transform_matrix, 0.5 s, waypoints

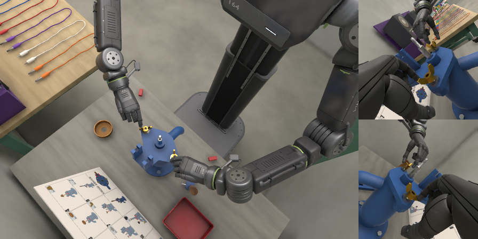R 443 -115 225, 13 35 -93, 33 87 37, 33, tips 13 8 105, 13 71 105, 5 37 62, -8 34 56, -18 33 50. L 457 97 226, 13 -35 -93, -31 87 -37, 33, tips 13 -8 104, 13 -71 106, 5 -37 63, -8 -34 56, -18 -33 50. Base. Camera 616 144 962, -34 -20 -92, -68 73 9
right matrix: -0.937 0.325 0.127 0.443 0.349 0.869 0.350 -0.115 0.004 0.373 -0.928 0.225; gripper: 0.033; thumb: 0.013 0.008 0.105; index: 0.013 0.071 0.105; middle: 0.005 0.037 0.062; ring: -0.008 0.034 0.056; little: -0.018 0.033 0.050
left matrix: -0.942 -0.311 0.126 0.457 -0.336 0.874 -0.351 0.097 0.000 -0.373 -0.928 0.226; gripper: 0.033; thumb: 0.013 -0.008 0.104; index: 0.013 -0.071 0.106; middle: 0.005 -0.037 0.063; ring: -0.008 -0.034 0.056; little: -0.018 -0.033 0.050
base: 0.000 0.000 0.000

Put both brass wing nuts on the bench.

right matrix: -0.917 0.398 -0.039 0.443 0.390 0.911 0.135 -0.097 0.089 0.109 -0.990 0.256; index: 0.012 0.071 0.106; ring: -0.009 0.033 0.055
left matrix: -0.840 -0.536 0.088 0.455 -0.543 0.820 -0.180 0.080 0.024 -0.199 -0.980 0.244; thumb: 0.013 -0.007 0.104; middle: 0.005 -0.037 0.062; ring: -0.009 -0.034 0.056; little: -0.018 -0.032 0.049
